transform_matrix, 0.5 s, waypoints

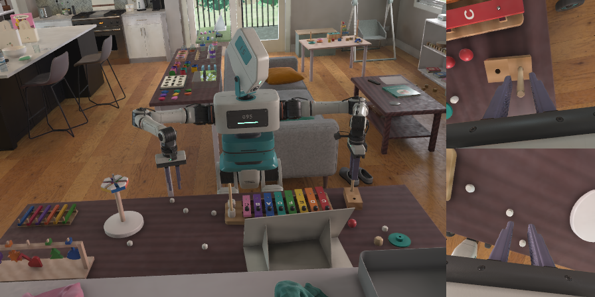R 440 -349 889, 0 0 -100, 19 -98 0, 29. L 390 466 870, 0 0 -100, -100 4 0, 35. Base. Camera 1961 -49 1830, -89 -4 -45, -1 100 -7
right matrix: 0.981 0.193 0.003 0.440 0.193 -0.981 -0.001 -0.349 0.003 0.001 -1.000 0.889; gripper: 0.029
left matrix: -0.045 -0.999 -0.004 0.390 -0.999 0.045 -0.001 0.466 0.001 0.004 -1.000 0.870; gripper: 0.035
base: 0.000 0.000 0.000

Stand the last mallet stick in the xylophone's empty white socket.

left matrix: -0.045 -0.999 -0.002 0.390 -0.999 0.045 -0.001 0.466 0.001 0.002 -1.000 0.868; gripper: 0.000
